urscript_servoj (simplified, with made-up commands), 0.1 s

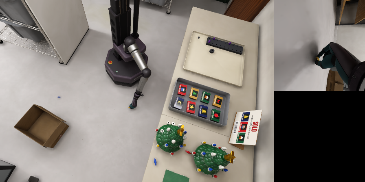R joints 4 109 -12 69 58 -44 -52, 460 -258 14, -24 -65 -72, 94 -34 0, 2, tips 15 35 125, 16 60 126, 6 44 74, -10 40 66, -21 39 59. Torso joints 217. Base. Camera 987 -652 1953, -31 28 -91, 58 81 5
servoj([0.0740, 1.9042, -0.2163, 1.2079, 1.0165, -0.7678, -0.9040])
rq_move(250)
set_thumb([0.015, 0.035, 0.125])
set_index([0.016, 0.060, 0.126])
set_middle([0.006, 0.044, 0.074])
set_ring([-0.010, 0.040, 0.066])
set_little([-0.021, 0.039, 0.059])
set_torso([0.217])
set_base([0.000, 0.000, 0.0000])

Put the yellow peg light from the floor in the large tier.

servoj([0.0660, 1.8633, -0.2158, 1.2659, 0.9939, -0.7744, -0.8714])
rq_move(255)
set_thumb([0.017, 0.048, 0.120])
set_index([0.018, 0.047, 0.121])
set_middle([0.006, 0.044, 0.071])
set_ring([-0.010, 0.040, 0.063])
set_little([-0.020, 0.039, 0.056])
